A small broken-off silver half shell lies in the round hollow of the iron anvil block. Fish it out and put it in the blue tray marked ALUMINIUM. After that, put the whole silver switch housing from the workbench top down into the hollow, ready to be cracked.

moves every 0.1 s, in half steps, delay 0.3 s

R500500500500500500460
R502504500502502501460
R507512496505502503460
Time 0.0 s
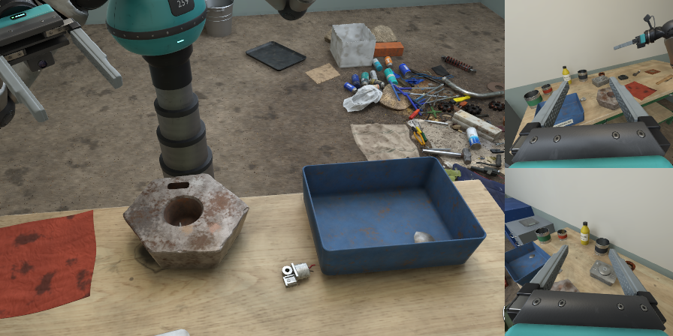C541 R456561349567529431427504431080e380598406 L524560437476507403403500524080e528604541

R517526492510504506460
R524540488515508509460
R528554489519512512460
R531564492524514515500
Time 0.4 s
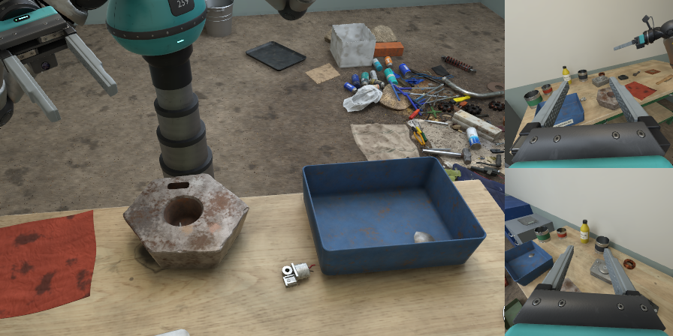C541 R457563348565532431427505432054e380598405 L524560437476507403403500524080e528604541

R532568496526516514500
R529570501524516515500
R525568508525516517500
R520568516527516516500
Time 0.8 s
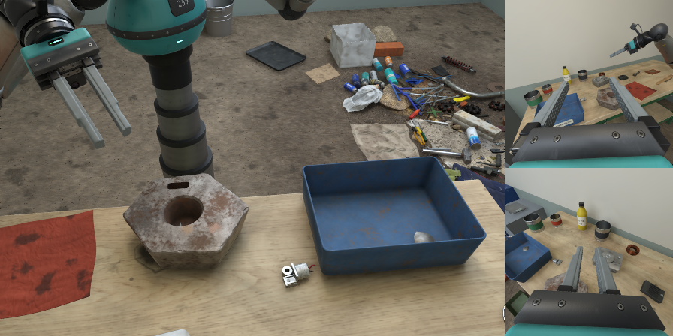C541 R463575346555549432420508440018e380591400 L524560437476507403403500524080e528604541

R515564519526514514500e508428465
R512560524524512513500e509434471
R507558527522514513500e522468474
R504562534524514513500e538518480
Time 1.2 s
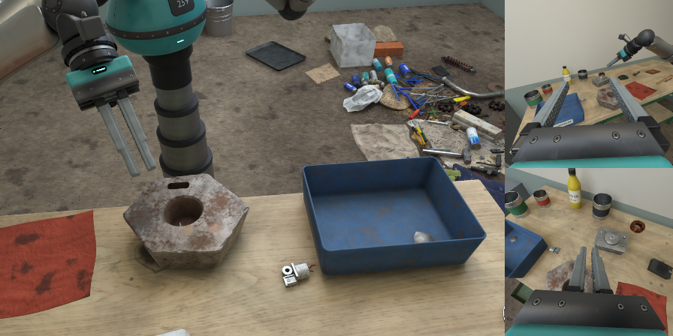C541 R468590349540567437413508452010e382579391 L524560437476507403403500524080e528604541

R504568542528514514500e550552486
R502570551529514516500e551550489
R499568556527514516500e544538493
R497560556522512515500e529520493
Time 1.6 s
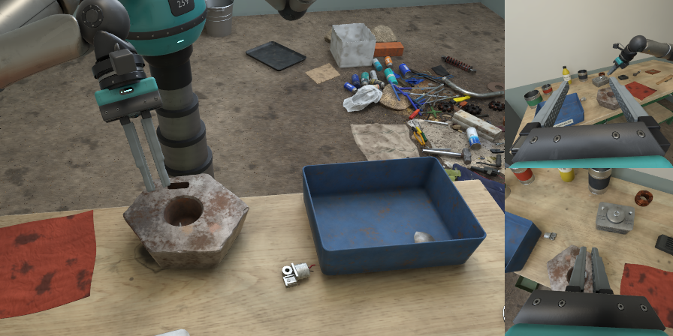C541 R469603355527580447407506463010e387572385 L524560437476507403403500524080e528604541

R496550548519512512500e521506493
R496534534514508507500e511500495
R497520521509504504500e505498497
R497508511
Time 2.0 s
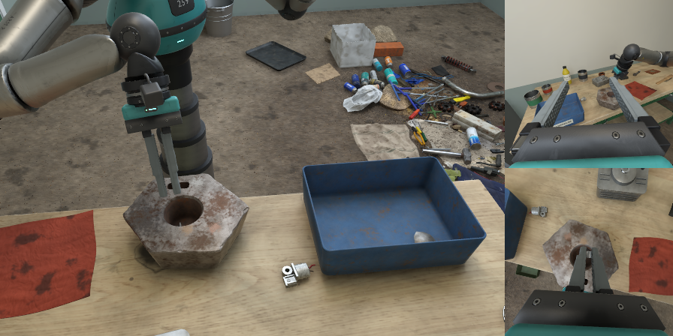C541 R469616367513591460404501473010e396580384 L524560437476507403403500524080e528604541

hold
R500500500
hold
hold
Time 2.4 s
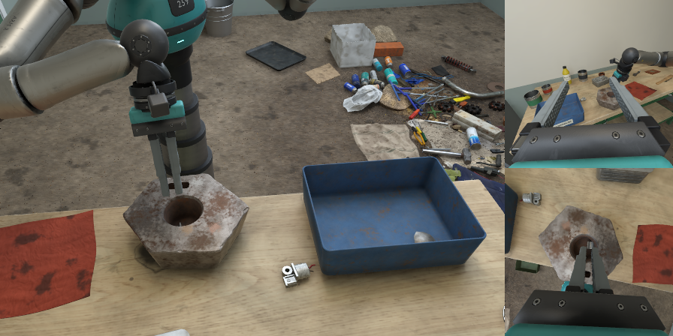C541 R468620371509593465403500476010e398580383 L524560437476507403403500524080e528604541

R500502500
R501508498
R501518496
R505536495
R506550492
R504558493
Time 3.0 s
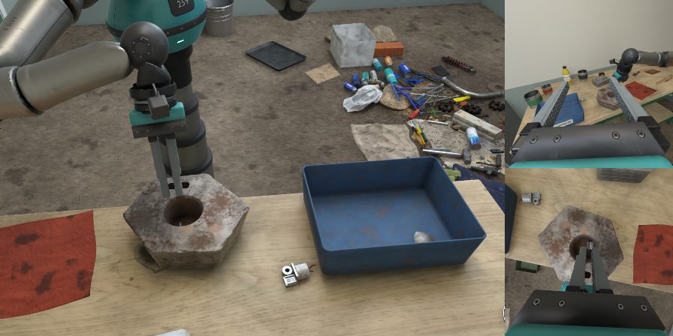C541 R468621370509593465403500476010e398580383 L524560437476507403403500524080e528604541

R502558493
R501546498
R500532500
R498522500
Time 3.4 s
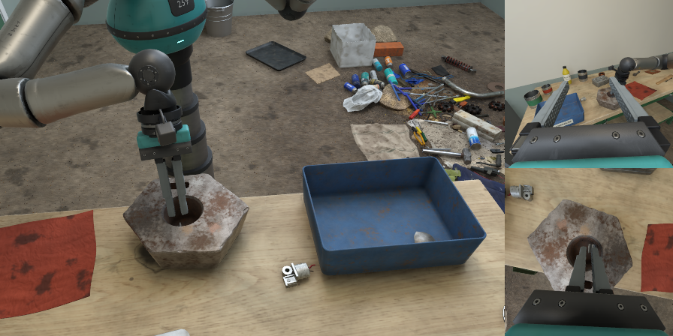C541 R469632369509593465403500476010e397584384 L524560437476507403403500524080e528604541

R500514500
hold
R500502500
R500502500500500502490
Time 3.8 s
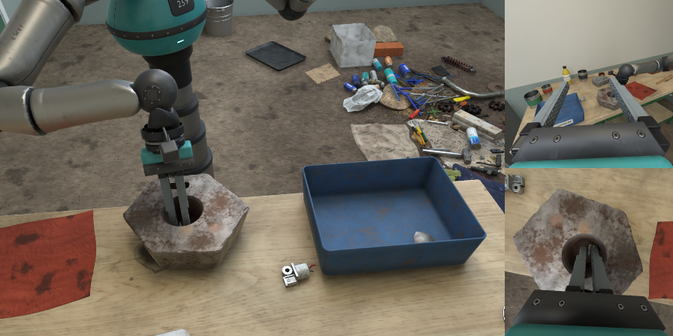C541 R469639369509593465403500476010e396586386 L524560437476507403403500524080e528604541

hold
R502504500500500500500
hold
hold
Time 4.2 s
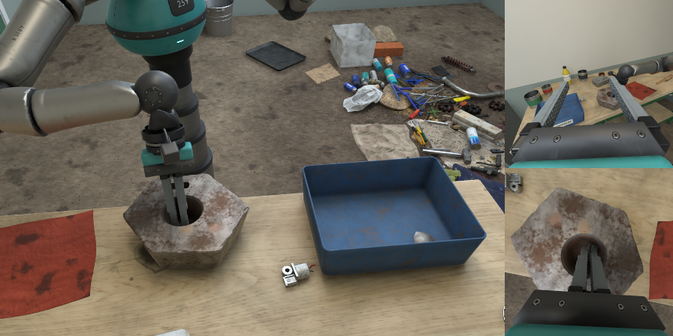C541 R469639369508593465403500476004e397586386 L523560437476507403403501524080e528604541

hold
R503494503
R506478507
R506448507
R512426507500498500500
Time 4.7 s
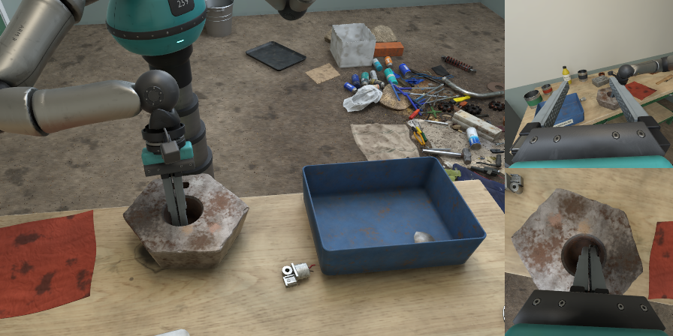C541 R469639369508593465403499476002e397587386 L524560437476507403403500524080e528604541

R542432504498488499500
R579448503494476500500e573502480
R601466500490468500500e588500480
R609476500490464500500e586490481
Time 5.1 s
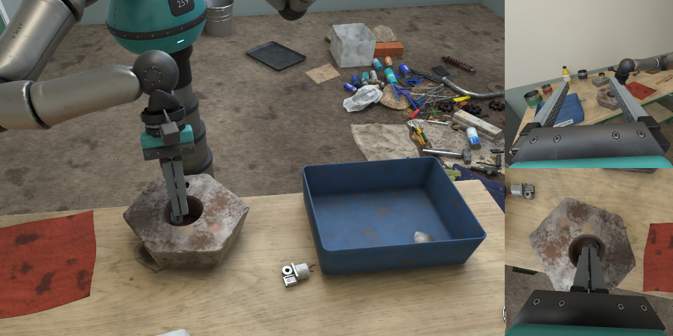C541 R471629370509593465403500475002e399585384 L524560437476507403403500524080e528604541

R609482500491462498500
R609482500489464499500
R607484500489464499500
R608484502489464499500
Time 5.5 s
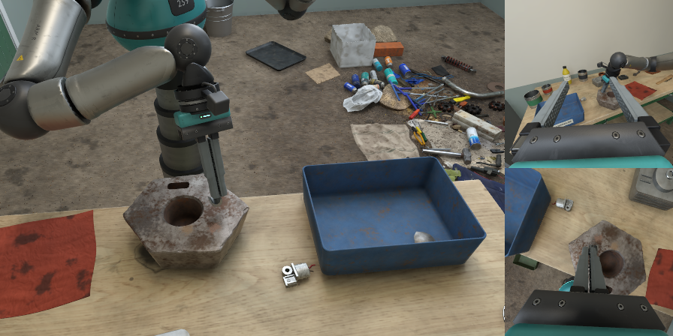C541 R490621370517591462411498455002e417585380 L524560437476507403403500524080e528604541

R605492501491464498500
R601504502491462498500
R597518501489462499500
R593532500489464497500
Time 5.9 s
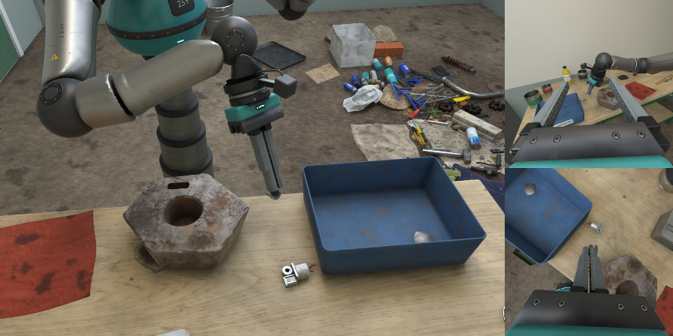C541 R514617371527588462426494433002e434584381 L524560437476507403403500524080e528604541

R586548499489464497500
R582562500491464498500
R578572499492464500500
R574574500491466498500
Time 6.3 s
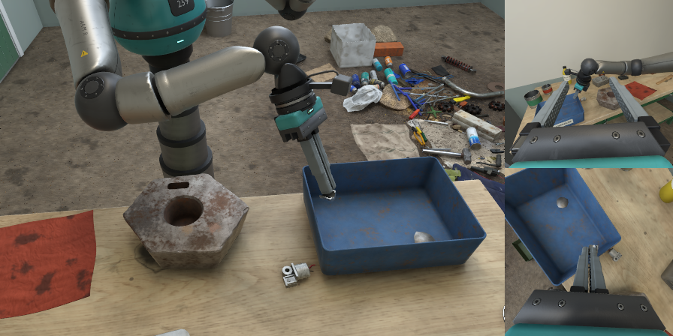C541 R536621371538585465447489416002e447584384 L524560437476507403403500524080e528604541

R558566500491472498500
R539554501494480500500
R520538499498490499500
R508526500500496498500
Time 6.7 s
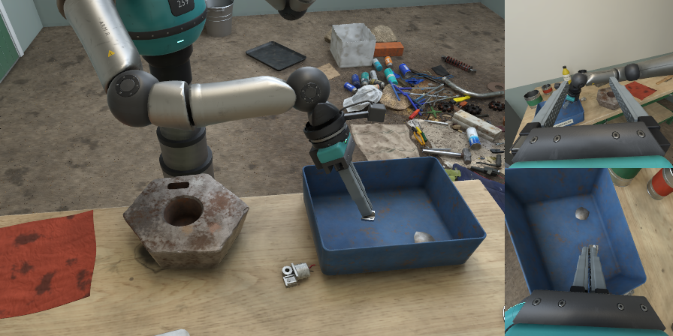C541 R553635371548583470471483406002e457586390 L524560437476507403403500524080e528604541

hold
R500506500500500500510
R498506500500500502507
hold
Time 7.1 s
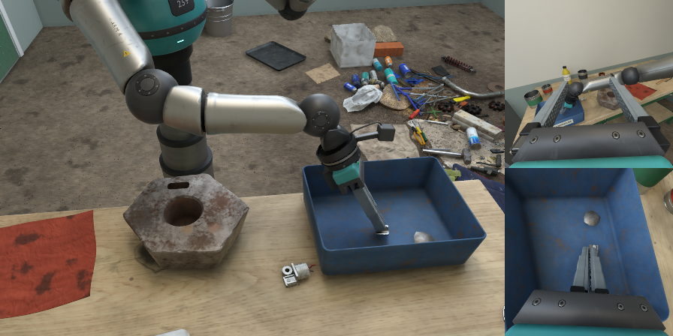C541 R559643371551581473480480404002e461588394 L524560437476507403403500524080e528604541

R500502500
hold
hold
hold
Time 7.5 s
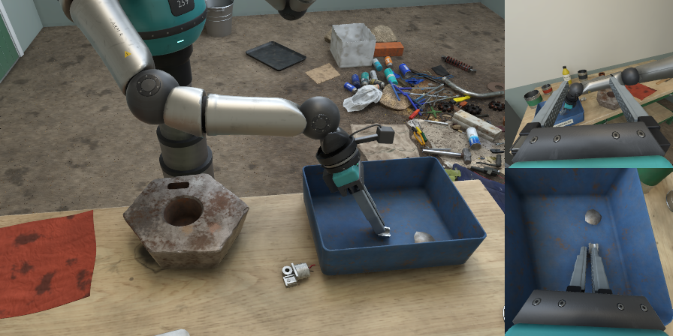C541 R559644371551582473481480404008e461589394 L524560437476507403403500524080e528604541

hold
R498488500
R496474499502500500532
R484454494502496500500
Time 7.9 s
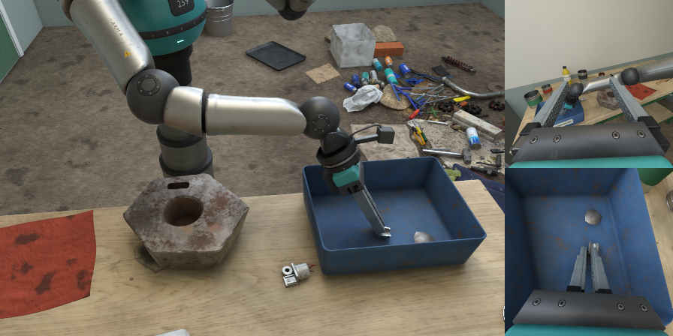C541 R559644371551582473481480404008e461589394 L524560437476507403403500524080e528604541

R470440487504490499500
R455432476506484499500
R443430469506480500500
R434434465506478500500
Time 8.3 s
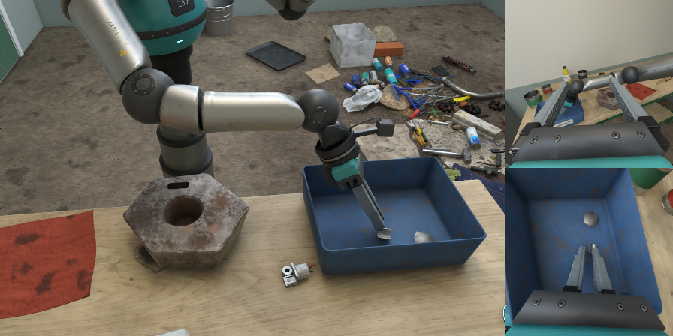C541 R557639371551582474482481404018e459587392 L524560437476507403403500524080e528604541

R429444462508476500500
R420462458508476500500
R417480455508476500500
R417510455508474500500
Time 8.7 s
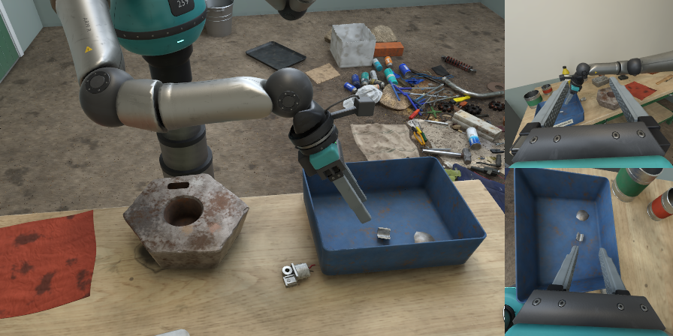C541 R545624365554582484495484401040e446581382 L524560437476507403403500524080e528604541

R423536457508474500500
R438556468508476500500
R457562478506480500500
R474550488502486501500
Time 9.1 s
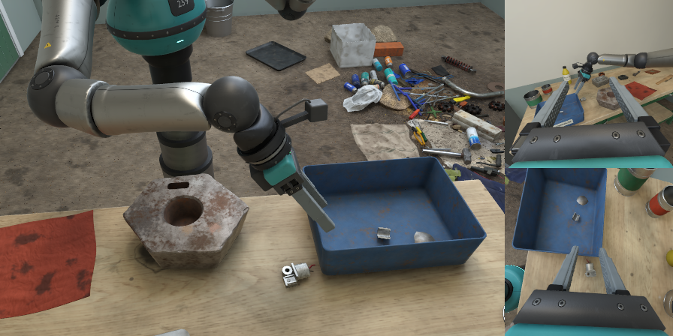C541 R528620355556583499513490401040e431578378 L524560437476507403403500524080e528604541

R486532495502492501500
R493514498500496500500
R498504499500498500500
hold
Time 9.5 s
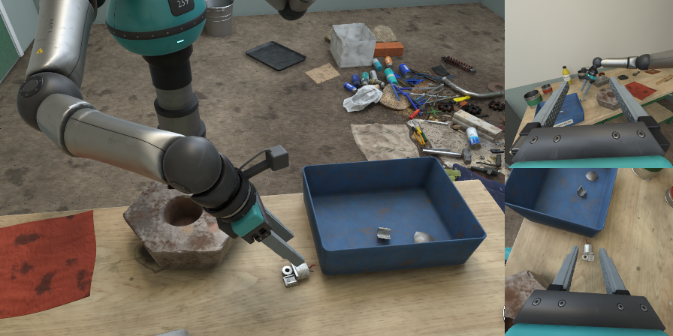C541 R518631350555582512528495404040e427581378 L524560437476507403403500524080e528604541

R502500500
hold
R502502501
R504508501
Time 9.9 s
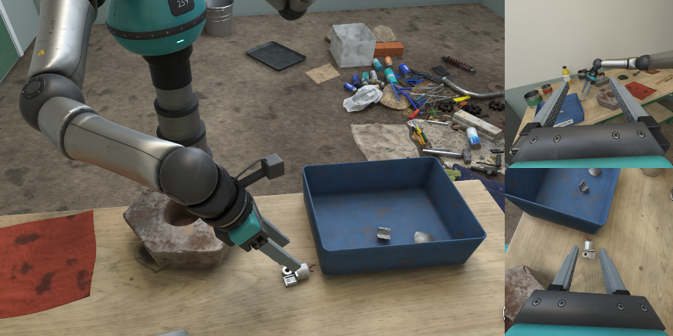C541 R517633349555582513529495405040e427581379 L524560437476507403403500524080e528604541

R511518501500502500500
R519532501498504500500
R523542502499504502500
R519542503
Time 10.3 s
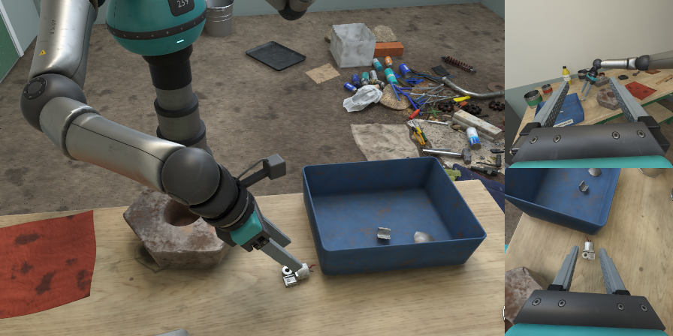C541 R517634349555582513529495405040e428582379 L524560437476507403403500524080e528604541

R511534501500502500500
R504526501
R504518501
R504510501
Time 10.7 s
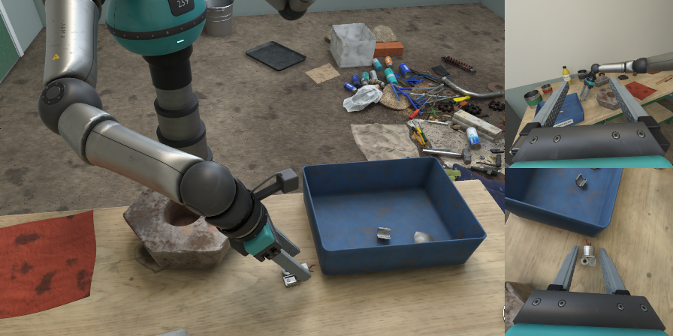C541 R522641350555583511527495404040e433585381 L524560437476507403403500524080e528604541

R502504500500500500482
R500502500
hold
hold
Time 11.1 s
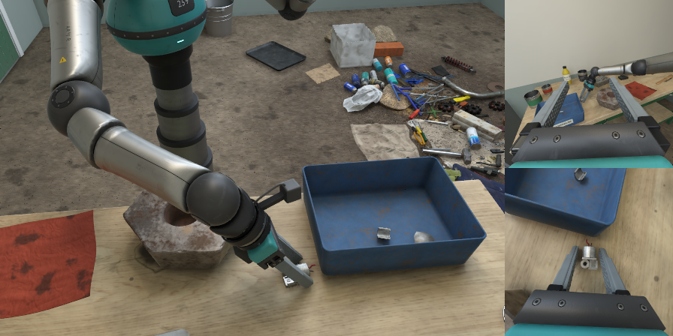C541 R523646350555583511527495404040e435586382 L524560437476507403403500524080e528604541

R500502500
R500502500500500500494
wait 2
R498488500
R494474501
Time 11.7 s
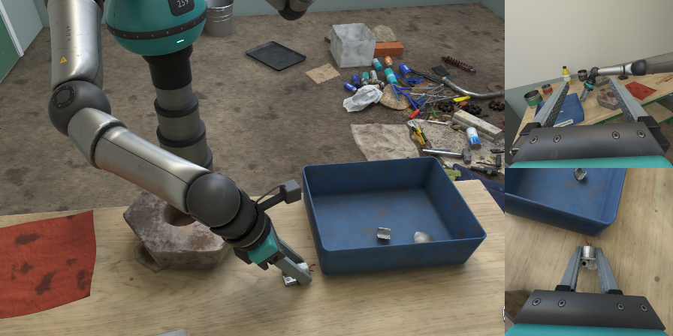C541 R523646350555583511527495404027e435586382 L524560437476507403403500524080e528604541

R473460509500506508500
R448454521500512516500
R423456531500514525500
R409464539499516531500
R404468544500518533500
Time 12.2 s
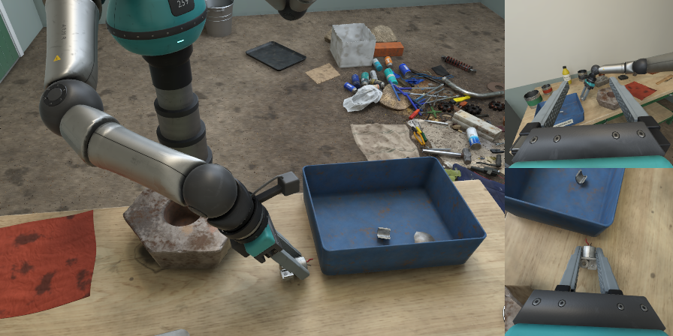C541 R520641351553584510525496403027e431584380 L524560437476507403403500524080e528604541

R404468544502520533500
R402468545502520534500
R375484562507520544504
R365498569510518547490
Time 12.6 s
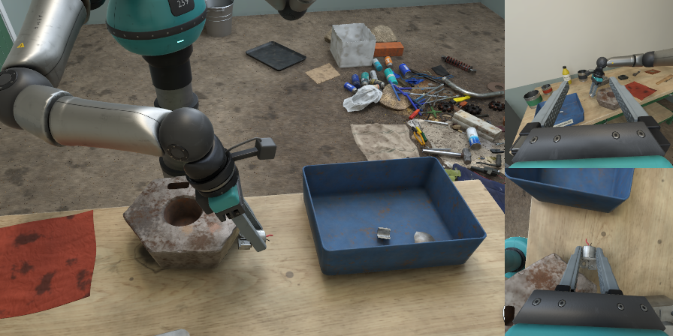C541 R502633359535593503514498401028e416577377 L524560437476507403403500524080e528604541

R413484540504516532495
R449482525503510522500
R466486519503506514494
R482494509502504508500
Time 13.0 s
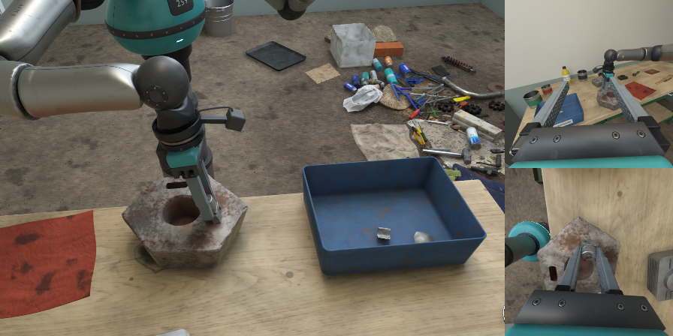C541 R481626368514599499499499400027e406571377 L523560437476507403403501524080e528604541

hold
hold
R498498500
hold
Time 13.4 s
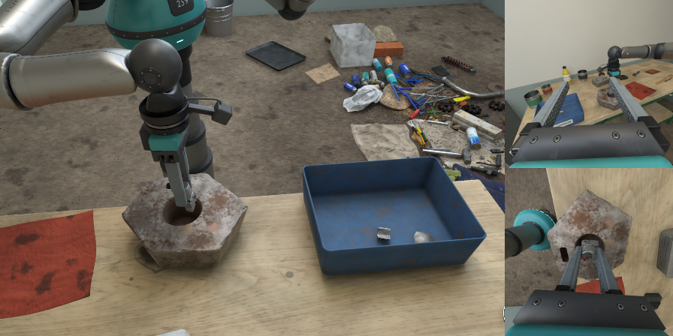C541 R472623372502600500494500400027e404569377 L523560437476507403403501524080e528604541

hold
hold
R500508500
R501516498500500498500
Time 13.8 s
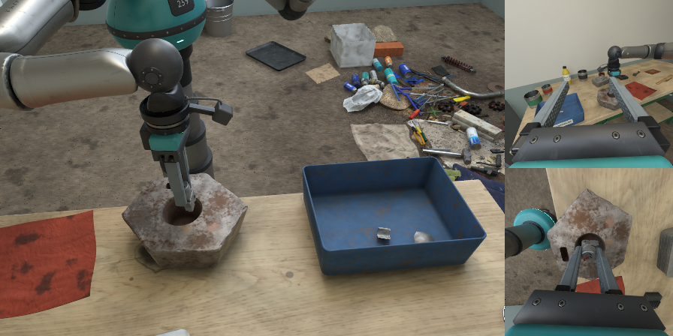C541 R472623372501600500494500400027e404569377 L524560437476507403403500524080e528604541

R503520497
R505520497501500496500
R516512498500500492500
R526504498500500490500
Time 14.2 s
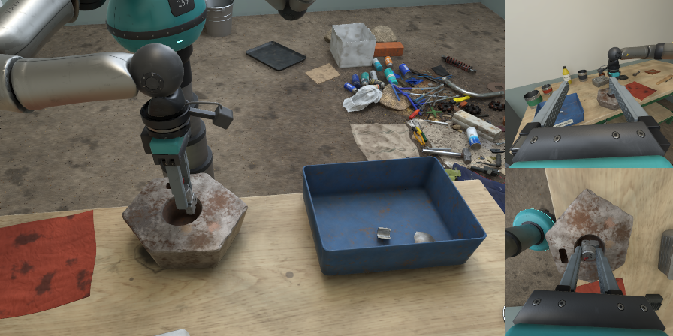C541 R472625372502600499494500400027e404569378 L524560437476507403403500524080e528604541

R536498495497500488500
R538504497498500490505
R540508496499500488500
R538514497499498486500
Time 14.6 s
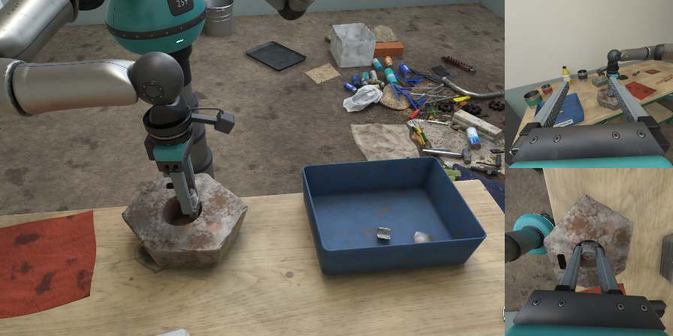C541 R475627371506600500493500400027e404570378 L523560437476507403403501524080e528604541

R528512497499498488500
R510508500499500494490
R500502500
R492500500500500500500
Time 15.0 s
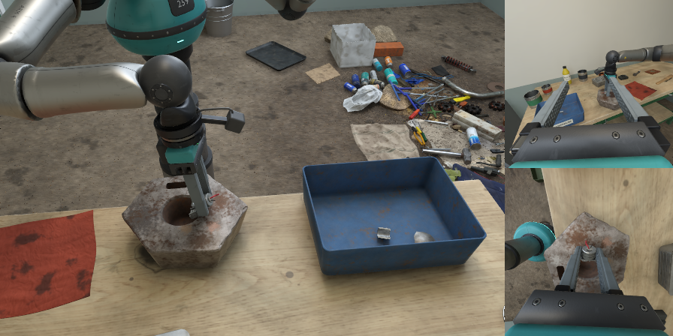C541 R482628371513599499494500400027e406572377 L524560437476507403403500524080e528604541

R476498502501500504500
R464496505501500504500
R462498505501500504500
R466500504501500504500
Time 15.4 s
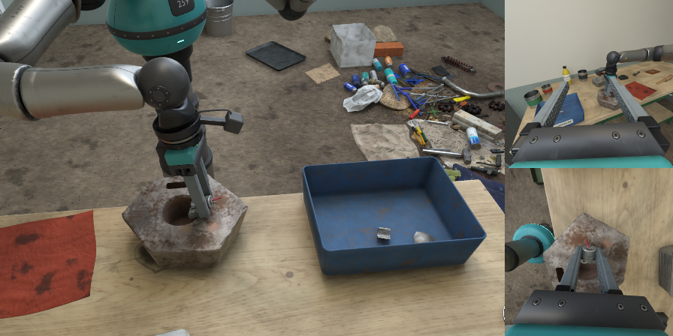C541 R481629371514599499493500400027e405572378 L524560437476507403403500524080e528604541

R476502504501500504500
R486504501
R494504500
hold
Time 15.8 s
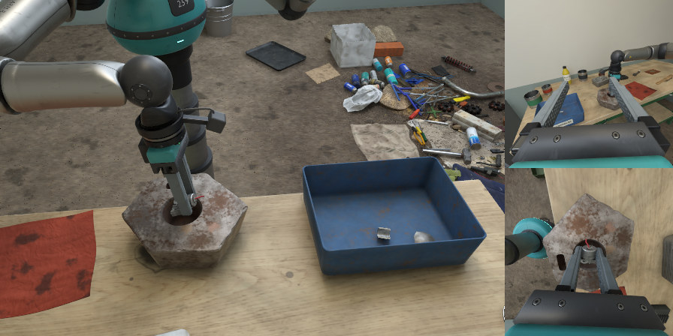C541 R473628372511599499493500400027e400569379 L524560437476507403403500524080e528604541

hold
R496508501
R492516502
R494524501
R498528500498500500500
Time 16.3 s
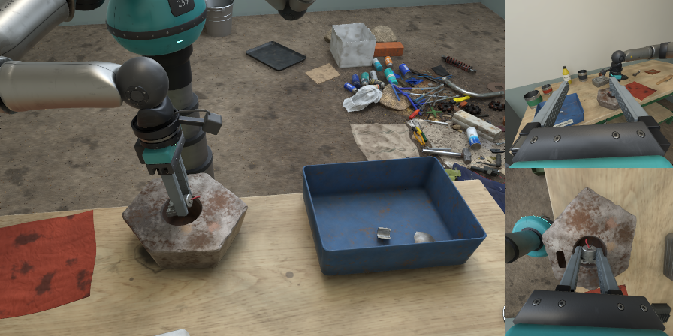C541 R472629372511599500494500400027e398569379 L524560437476507403403500524080e528604541

R500526500499500502500
R500522500500500506500
R500518502501500506500
R500514502501500506500
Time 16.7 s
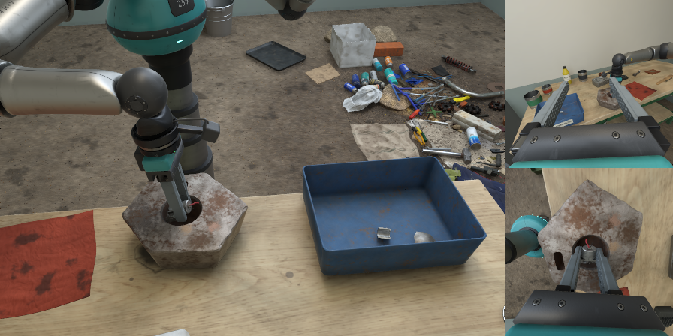C541 R471634372510599499493500400027e397570380 L524560437476507403403500524080e528604541

R500508500
hold
hold
R500502500
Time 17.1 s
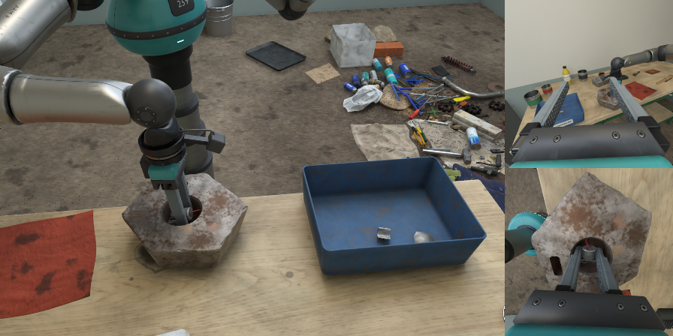C541 R471638373506600500493500400027e400572379 L524560437476507403403500524080e528604541

R500506500500500500510
R500506500500500500503
hold
hold
hold
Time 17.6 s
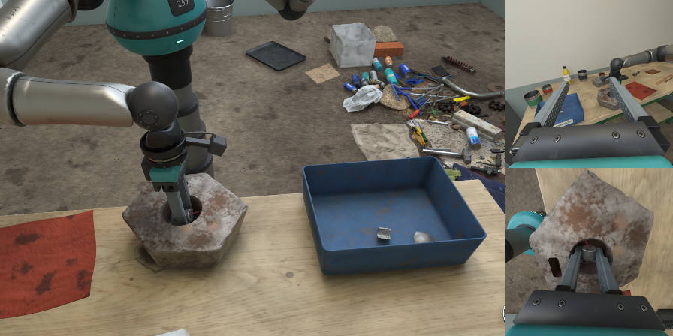C541 R471639372506600500493500400031e400572379 L524560437476507403403500524080e528604541

R498490500
R498476500
R500458500
R499442502498500499516
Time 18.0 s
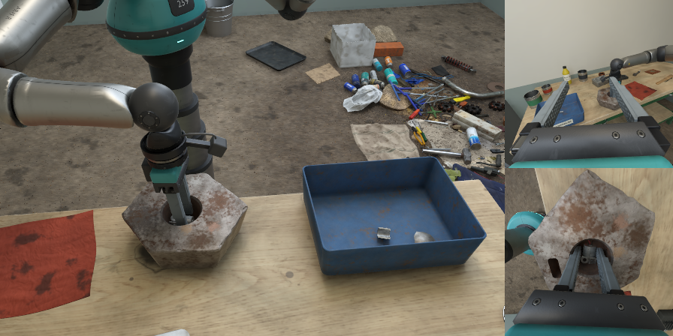C541 R471639372506600500493500400030e400573379 L524560437476507403403500524080e528604541

R489426515493500496500
R479414530488500495500
R470416538486500493500
R470430538486502493500
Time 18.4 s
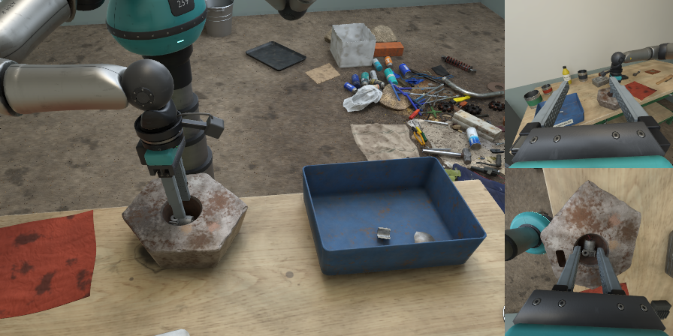C541 R470629373507600498494498400036e399570379 L524560437476507403403500524080e528604541

R479450530490502494500
R488470517493500496500
R494488508
R499496502
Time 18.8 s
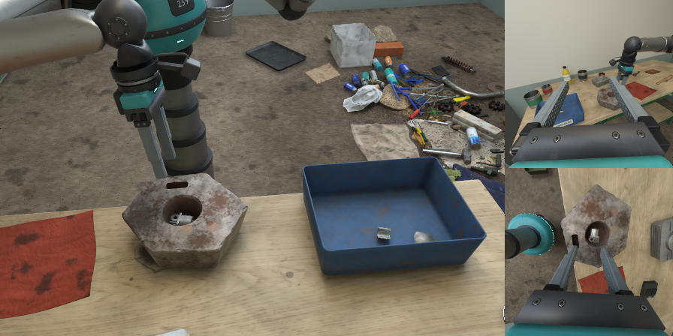C541 R464612381512598487493488401046e391562381 L524560437476507403403500524080e528604541

hold
hold
hold
hold
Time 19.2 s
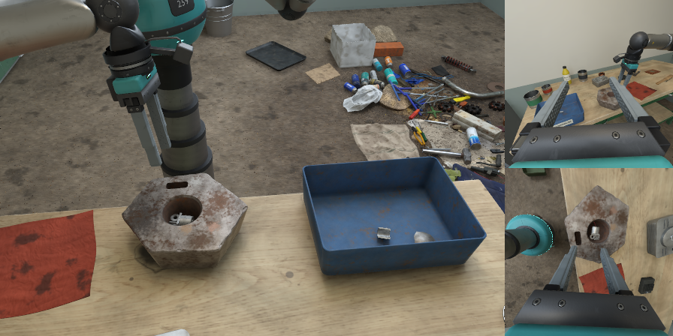C541 R463609382513598485492486401046e388559382 L524560437476507403403500524080e528604541

hold
hold
hold
hold
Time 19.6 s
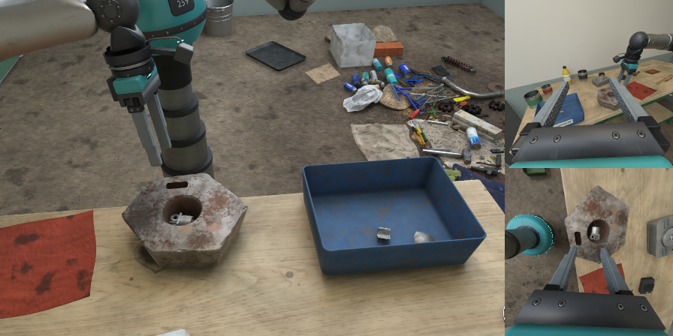C541 R463609382513598485493486401046e389559382 L524560437476507403403500524080e528604541

hold
hold
hold
hold
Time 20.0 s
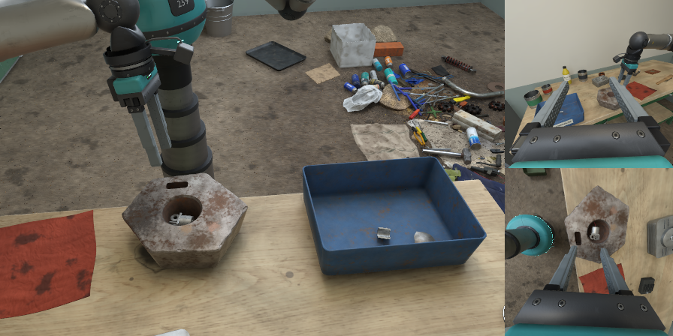C541 R463609382513598485493486401046e389559382 L524560437476507403403500524080e528604541

done
